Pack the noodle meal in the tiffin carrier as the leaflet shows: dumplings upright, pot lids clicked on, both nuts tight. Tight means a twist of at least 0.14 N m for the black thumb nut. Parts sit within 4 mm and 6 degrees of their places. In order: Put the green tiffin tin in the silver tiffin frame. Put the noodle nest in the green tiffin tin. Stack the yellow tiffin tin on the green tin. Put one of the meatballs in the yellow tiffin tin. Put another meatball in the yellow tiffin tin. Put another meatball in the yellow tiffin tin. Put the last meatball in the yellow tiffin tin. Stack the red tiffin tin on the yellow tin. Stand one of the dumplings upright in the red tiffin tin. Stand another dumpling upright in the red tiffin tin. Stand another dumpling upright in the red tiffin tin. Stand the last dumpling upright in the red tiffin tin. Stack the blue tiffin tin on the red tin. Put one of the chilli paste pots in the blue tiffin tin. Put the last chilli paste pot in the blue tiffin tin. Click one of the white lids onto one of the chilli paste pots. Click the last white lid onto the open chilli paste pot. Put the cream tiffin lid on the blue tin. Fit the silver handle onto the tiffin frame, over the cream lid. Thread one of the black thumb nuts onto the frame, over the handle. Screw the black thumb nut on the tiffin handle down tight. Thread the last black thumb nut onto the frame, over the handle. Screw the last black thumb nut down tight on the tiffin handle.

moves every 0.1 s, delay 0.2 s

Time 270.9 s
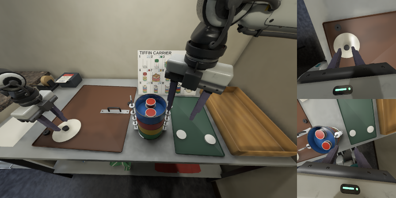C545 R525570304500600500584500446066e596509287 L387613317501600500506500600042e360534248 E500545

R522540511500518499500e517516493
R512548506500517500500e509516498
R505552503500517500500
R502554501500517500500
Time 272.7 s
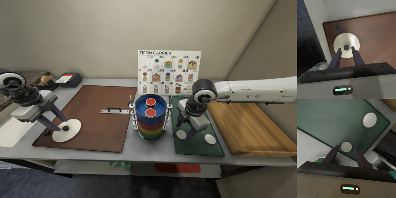C545 R538621310500600499536499407066e606533286 L387613317501600500506500600042e360534248 E500545

R500509500
hold
hold
R500499500501500500475
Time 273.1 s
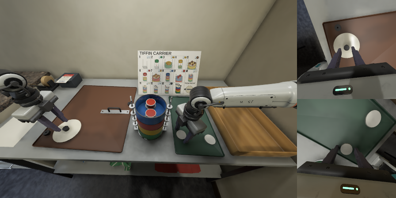C545 R538626310500600499536499407066e605536287 L387614317501600500506500600042e360534248 E500545

hold
R500500500
hold
hold
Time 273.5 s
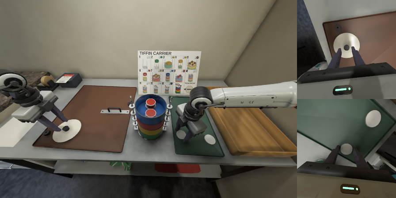C545 R538626310500600500536500407049e605535286 L387614317501600500506500600042e360534248 E500545

hold
R500498500
R500484500500497500500
R499469501500494500500
R496464505499488500500
R493464511499484500500
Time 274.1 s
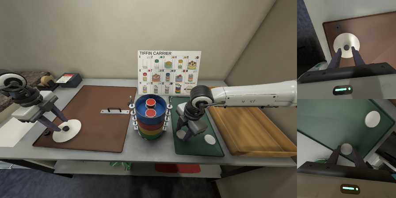C545 R538623310500600500537500407049e606534286 L387614317501600500506500600042e360534247 E500545

R488461518500484500500
R484457523500484500500e482478509
R483455525500483499500
R482456526500482500500
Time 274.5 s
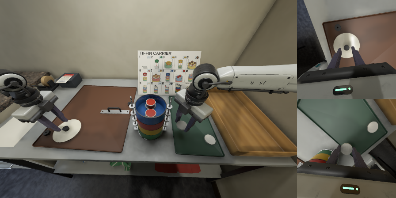C545 R535606315500600500556500417049e604527287 L387614317501600500505500600042e360534248 E500545

R483457526500481500500
R483457525500481500500
R481458524501481500500
R479462521501481500500
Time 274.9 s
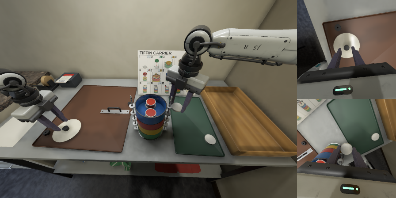C545 R527586326500600499577500436049e593518292 L387613317501600500506500600042e360534248 E500545

R475471513501482500500
R472481505501482500500
R468494495501481500500
R465506487500481500500e477498505
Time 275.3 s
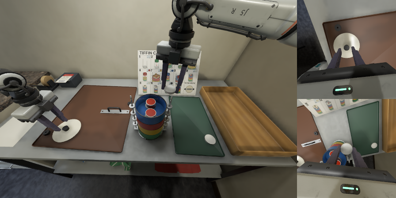C545 R517569335500600499592500461049e580513296 L387613317501600500506500600042e360534248 E500545

R468514484500484500500
R474517485500488500500
R484515490500493501500
R494511496
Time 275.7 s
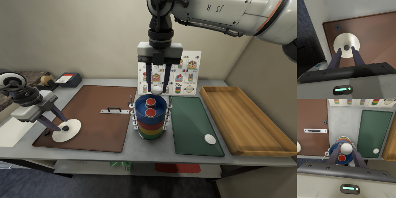C545 R503570331501600500599499488049e570512298 L387613317501600500506500600042e360534248 E500545

R498507499
hold
R500501500
hold
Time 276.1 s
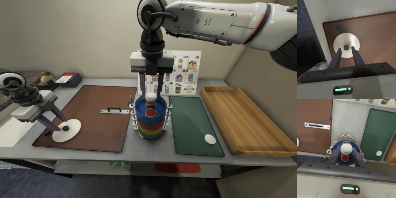C545 R498575328500600500600500494049e568514299 L387613317501600500506500600042e360534248 E500545

hold
hold
R500510499
R500519499
R500517500
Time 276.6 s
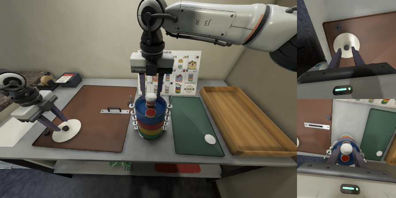C545 R498576328500600500600500494049e568514300 L387613317501600500506500600042e360534248 E500545

R500510500
R500505500
hold
hold
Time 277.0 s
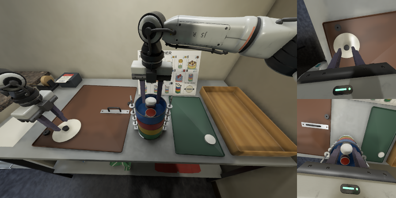C545 R498582328500600500600500494049e568517300 L387613317501600500506500600042e360534248 E500545

R500506500
R500509500
R500512500
R500514500
R500514500
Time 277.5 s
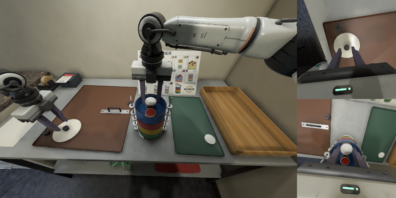C545 R498582328500600501600500494049e568518301 L387613317501600500505500600042e360534248 E500545

R500513500
R500509500
R500506500
R500505500
hold
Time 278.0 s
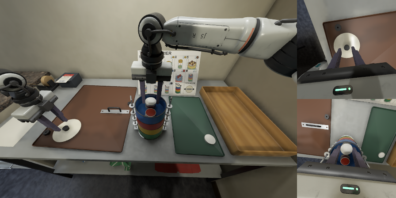C545 R498582328500600501600500494049e568518301 L387613317501600500506500600042e360534248 E500545

hold
hold
R500505500499500500510
R500505500499500500505
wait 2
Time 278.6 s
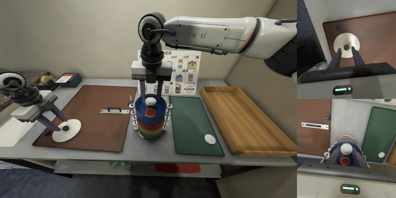C545 R498582328500600500600500494049e568518301 L387613317501600500506500600042e360534248 E500545

R500490500
R500472499
R500471499
R500486500
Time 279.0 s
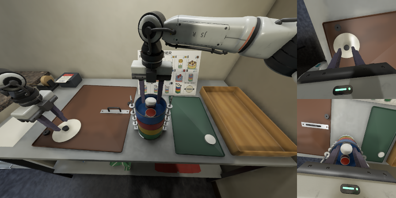C545 R498580328500600500600500494054e568517300 L387613317501600500506500600042e360534247 E500545

hold
hold
hold
R513495503500505500512
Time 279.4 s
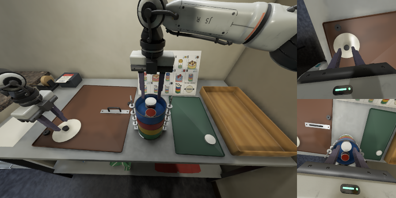C545 R498574328500600500600500494054e568514299 L387613317501600500506500600042e360534247 E500545

R527491507500510500500
R538492507500515500500
R543496504500518499500e534495488
R543503500500519499500
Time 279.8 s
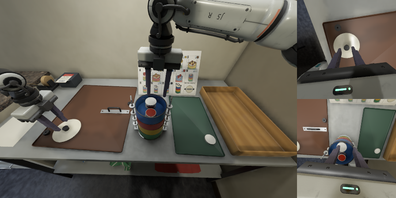C545 R506572329500600500599500483054e572514298 L387613317501600500506500600042e360534247 E500545

R541511495500519500500
R540521489500519500500
R539528485500519500500
R537532482499519499500
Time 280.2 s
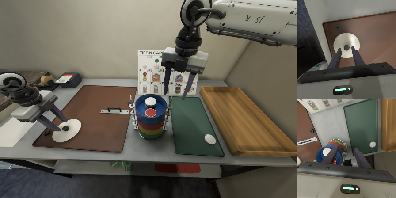C545 R525575328500600500589500455066e589514293 L387613317501600500506500600042e360534247 E500545

R536534480499518499500
R536534480500518500500
R537534481500519500500e532515473
R537534481499519500500e528513472
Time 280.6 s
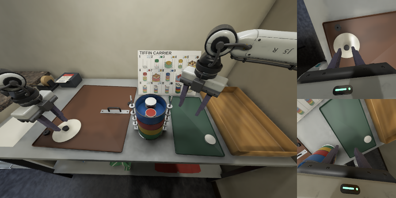C545 R542589320500600500573500431066e605521284 L387613317501600500506500600042e360534247 E500545

R536533480499519500500
R536534480500519500500
R536533481500518499500
R531528484499515499500
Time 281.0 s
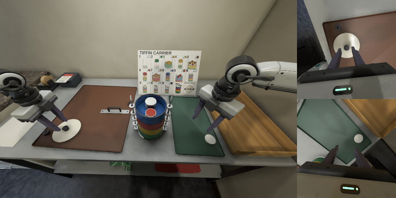C545 R558605311500600500549500413066e619528271 L387613317501600500506500600042e360534247 E500545

R523522487500512500500
R516515491500509500500
R510509495500505500500
R505504498500502499500
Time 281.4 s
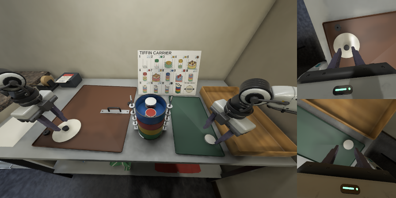C545 R571616304500600500529500404066e627534258 L387613317501600500506500600042e360534247 E500545

R501501499
R500500500
R500500500500500500500
hold
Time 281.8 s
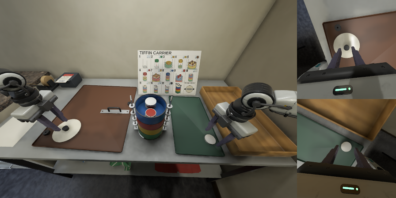C545 R573618303500600500525500403066e628536255 L387613317501600500506500600042e360534247 E500545

hold
R500508501
R500516501
R500518500
R500515500
R500509500
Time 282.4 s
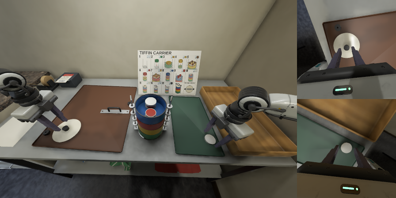C545 R573622304500600500526500403066e628536256 L387613317501600500506500600042e360534247 E500545

R500503500
hold
hold
R500500500500500500475
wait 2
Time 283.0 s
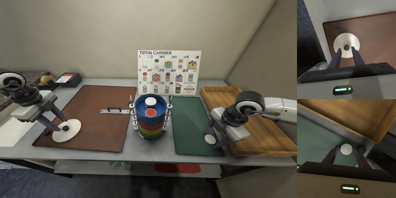C545 R572626304500600500526500403066e627538257 L387613317501600500506500600042e360534248 E500545

hold
hold
hold
R498494500500499500500
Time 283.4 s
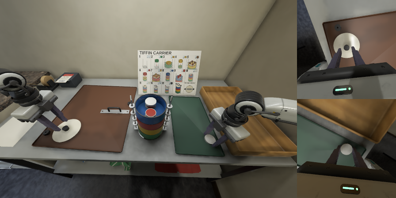C545 R573626304500600500526500403049e627538257 L387613317501600500506500600042e360534248 E500545

R494483499500497500500
R484474499500493500500e496489508
R472468498500487500500e492485517
R465465497499483500500e488484523
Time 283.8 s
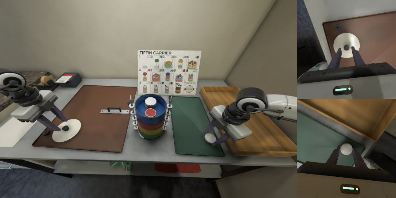C545 R570621303500600500529500404049e627537257 L387613317501600500506500600042e360534247 E500545

R463466496499481500500
R463467497500481500500
R463467497500482500500
R463467497499482501500
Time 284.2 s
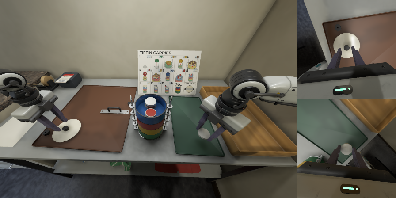C545 R555605302501600500553500415049e622530266 L387613317501600500505500600042e360534247 E500545

R463467497499482501500
R463467497500482500500e472478523
R462466497500482500500e470476521
R461467498499482501500e468478519
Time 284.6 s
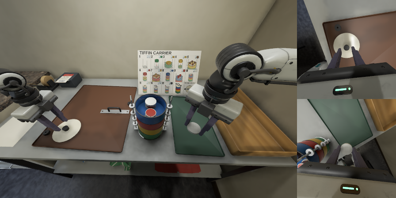C545 R538590301500600500575500433049e612522278 L387613317501600500506500600042e360534247 E500545

R460469501499482501500
R461474505500481500500
R462480509500482500500
R462487515500482501500
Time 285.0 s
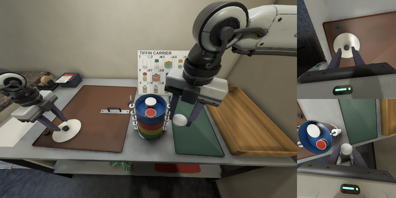C545 R521576301501600500590499457049e597512287 L387613317501600500506500600042e360534248 E500545

R462494522501482501500
R467501522501484501500
R476506517501487501500
R485509512501492501500
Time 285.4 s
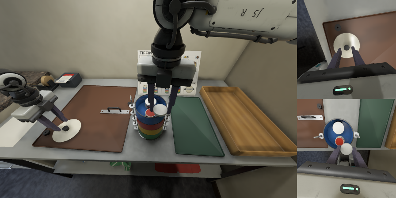C545 R504571308501600499599499484049e579510295 L387613317501600500506500600042e360534248 E500545

R493510506e493502502
R497508503
R499504501
R500502500500500500500
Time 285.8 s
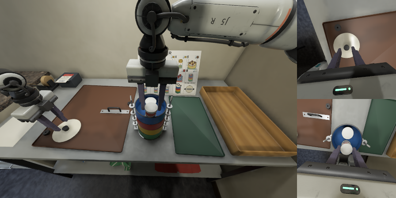C545 R498575313500600500600500494049e572512298 L387613317501600500506500600042e360534247 E500545

hold
hold
hold
R501509500
R501518500
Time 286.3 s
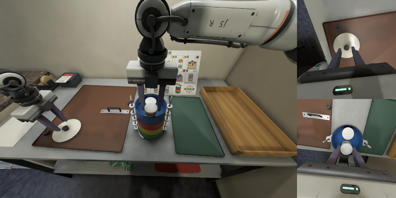C545 R498575313500600500600500494049e572512298 L387613317501600500506500600042e360534247 E500545

R500517500
R500511500
hold
R500502500
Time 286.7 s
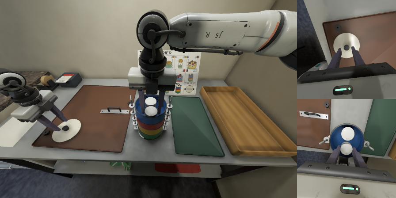C545 R498581313500600500600500494049e572515299 L387613317501600500506500600042e360534247 E500545

hold
hold
R500505500
R500508500
R500511500
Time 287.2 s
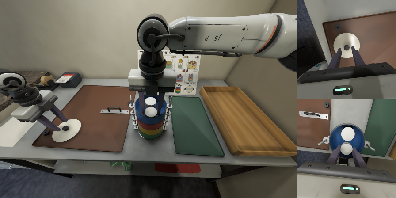C545 R498582313500600500600500494049e572515299 L387613317501600500505500600042e360534248 E500545

R500513500
hold
hold
R501508500
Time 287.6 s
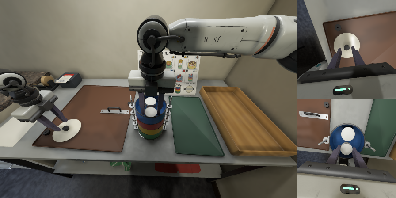C545 R498582313500600501600500494049e572516300 L387613317501600500506500600042e360534248 E500545

R501504500
hold
hold
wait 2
R500504499500500499510
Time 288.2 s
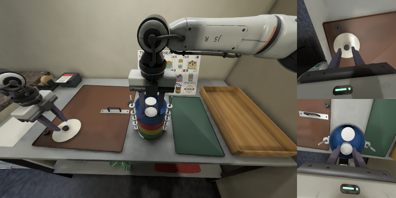C545 R498582313500600500600500494049e572516299 L387613317501600500506500600042e360534248 E500545

R500504499500500499505
hold
hold
hold
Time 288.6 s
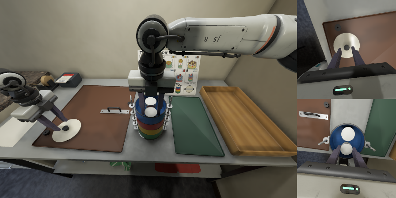C545 R498582313500600501600500494049e572515299 L387613317501600500506500600042e360534248 E500545

hold
R500496500 L500501500
R500482500 L500510500
R500469501 L501520501
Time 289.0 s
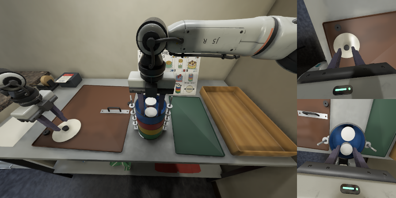C545 R498583312501600500600499494054e572516299 L387613317501600500506500600042e360534247 E500545

R500478500 L501522501
R500493500 L500520500
L500513500
L500504500
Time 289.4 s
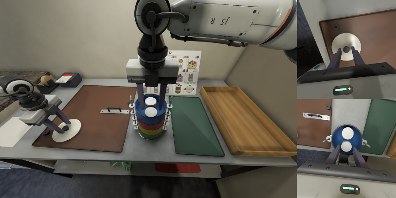C545 R498574313500600500600500494054e572512298 L387621317501600500506500600042e361535249 E500545

hold
hold
R500500500500500500506 L500500500500500500476
hold
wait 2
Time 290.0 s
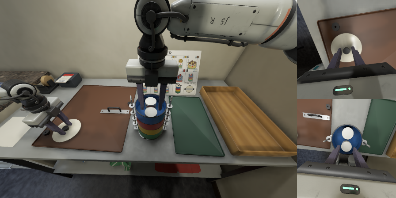C545 R498574313500600500600500494054e571512298 L387623317501600500506500600042e361535250 E500545

hold
hold
R502499499 L501498501
R510494496500503500500 L509486504
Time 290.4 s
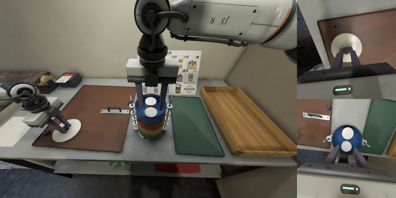C545 R498574313500600500600500494060e571512298 L387623317501600500505500600026e361535250 E500545

R521487493500507500500 L519473508
R533481490500512500500e532489486 L531468512500500501500
R542479489499515500500e539489481 L540470515
R548482493499515500500e542494478 L544472517e516482531
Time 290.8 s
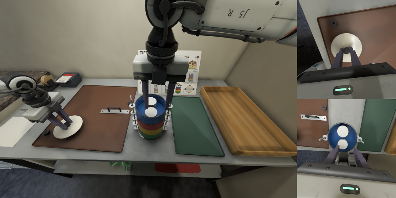C545 R505570310500600500599500486060e576511296 L393615320501600500505500600026e362534251 E500545

R550486497500515500500e542499476 L545472518e518481532
R552491502500516500500e540504476 L544472518e521483531
R552495505499516499500e537508476 L544472518500499499500e523483530
R552498508499515499500e533510476 L544472518
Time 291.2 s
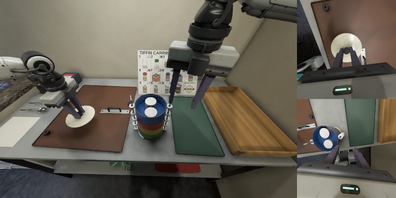C545 R526563308499600501593501463060e595508286 L413603327500600500505500600026e368527265 E500545

R552500509500515499500e530511476 L544472518
R552500510500515499500e527511476 L544472517
R551500510500515500500e524512476 L544472517501500500500
R551500510500515500500e521512477 L544472518
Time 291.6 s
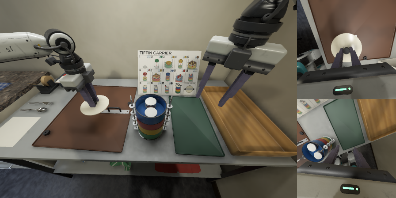C545 R549562311500600500582500442060e611513275 L433590335500600499504501600026e380519278 E500545

R550500509500514499500e517510479 L544472518
R542500508500512499500 L544473518
R531500506500509499500 L544472517
R521500504500506499500 L544472516500499500500
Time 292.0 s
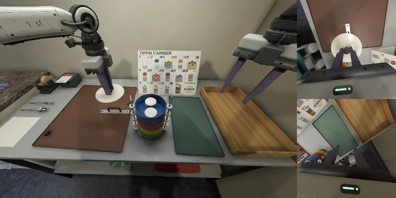C545 R572562315499600500567501425060e620518264 L452578343500600500504500600026e397512289 E500545

R513500502500504499500 L544472513
R507500501 L545473502
L543473489
R500500500 L538476475
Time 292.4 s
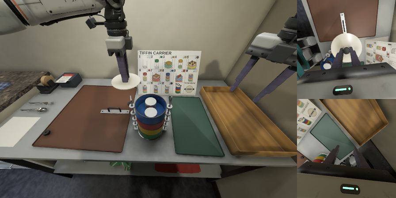C545 R580562317500600500560500420060e623520261 L472565349500600499503501600026e418508296 E500545

L533480464
L529485457500499499500e503482490
L526491455
L521509461
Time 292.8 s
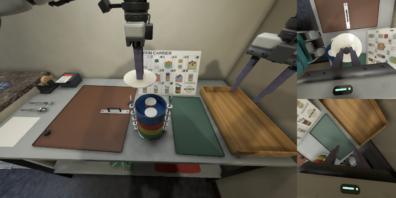C545 R581562317500600500560500420060e623520261 L489555336500600500503500600026e428501295 E500545

L516527471
L509537484
L503538495
L500528500
